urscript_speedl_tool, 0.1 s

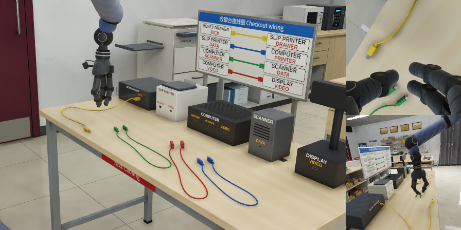R -277 518 1750, -4 100 -9, 29 10 95, 13, tips 0 -18 177, 15 17 178, -15 17 178. Base. Camera 1426, 1 31 95, 100 -4 0

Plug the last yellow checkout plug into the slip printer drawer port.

speedl(in_tool([-0.019, -0.124, 0.034, 0.07, 0.07, 0.67]), a=5)
rq_move(233)
set_thumb([0.000, 0.000, 0.000])
set_index([0.000, 0.000, 0.000])
set_middle([0.000, 0.000, 0.000])
set_base([0.000, 0.000, 0.00])
